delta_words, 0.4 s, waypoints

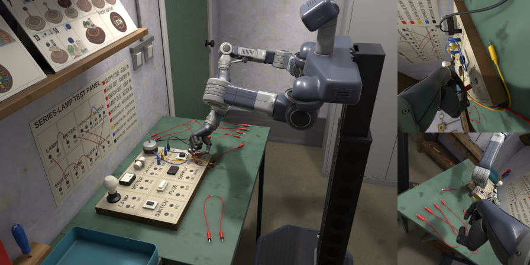R 101 715 1597, 0 100 0, -22 0 -98, 10, tips 17 30 106, 18 65 108, 6 44 74, -10 40 66, -21 39 60. L -33 810 1210, 8 61 -79, 99 0 10, 0, tips 18 -37 105, 19 -57 107, 7 -45 63, -10 -43 56, -22 -41 51. Base. Camera 874, -2 50 87, 100 5 0

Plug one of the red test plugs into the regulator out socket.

R right 0t500500500i500500500m500501500r499500500l500500499 L left 1 down 3 away 1 tipaway 0t501487493i503512493m500500500r500500500l501501501 B500500500
